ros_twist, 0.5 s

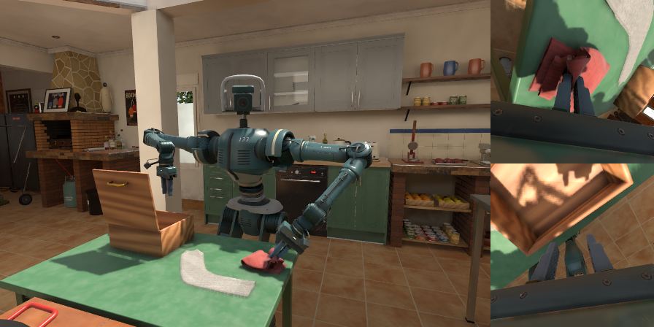R 297 -254 202, 0 0 -100, -25 -97 0, 43. L 331 319 41, 25 -59 -77, 31 -70 64, 7. Base. Camera 1189 751 498, -83 -54 -13, -54 84 -1

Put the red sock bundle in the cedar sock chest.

right_twist: {linear: {x: 0.000, y: 0.000, z: 0.000}, angular: {x: 0.00, y: 0.00, z: 0.00}}
right_gripper: {position: 0.043}
left_twist: {linear: {x: 0.000, y: 0.001, z: -0.001}, angular: {x: 0.00, y: 0.00, z: 0.00}}
left_gripper: {position: 0.031}
cmd_vel: {linear: {x: 0.000, y: 0.000}, angular: {z: 0.000}}
